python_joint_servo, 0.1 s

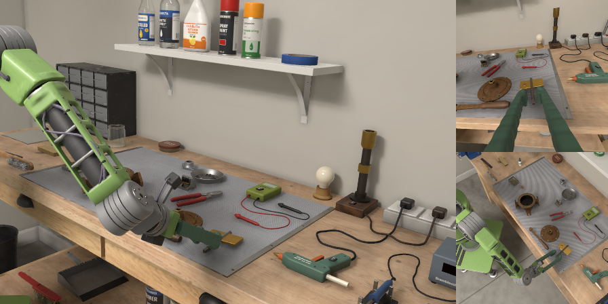R joints 32 74 61 69 65 50, 833 -160 44, 51 68 -53, 80 -60 0, 28. Torso joints 104. Camera 756 -1140 549, 12 95 -28, 99 -11 5
arm.servo_j([0.560, 1.297, 1.072, 1.211, 1.126, 0.878])
arm.gripper.move(0.028)
torso.move(0.104)

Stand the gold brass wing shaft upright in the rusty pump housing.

arm.servo_j([0.554, 1.323, 1.057, 1.221, 1.118, 0.868])
arm.gripper.move(0.024)
